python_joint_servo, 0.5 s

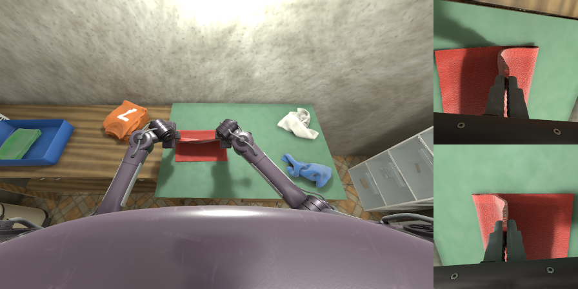R joints 16 9 -39 87 -6 -74 -45, 538 -37 112, 41 0 -91, -91 -1 -41, 3. L joints 5 17 -12 95 -32 -69 -42, 537 202 112, 41 1 -91, 91 1 41, 3. Torso joints 845. Base. Head 0 60. Camera 122 1 779, 50 0 -87, 0 -100 0
right.servo_j([0.271, 0.161, -0.683, 1.520, -0.097, -1.290, -0.789])
right.gripper.move(0.003)
left.servo_j([0.084, 0.290, -0.202, 1.650, -0.558, -1.200, -0.739])
left.gripper.move(0.003)
torso.move(0.845)
base.move(0.000, 0.000, 0.000)
head.move(-0.001, 1.048)

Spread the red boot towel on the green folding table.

right.servo_j([0.214, 0.093, -0.594, 1.462, -0.168, -1.342, -0.817])
right.gripper.move(0.000)
left.servo_j([0.067, 0.218, -0.143, 1.584, -0.644, -1.276, -0.744])
left.gripper.move(0.000)
head.move(0.000, 1.047)
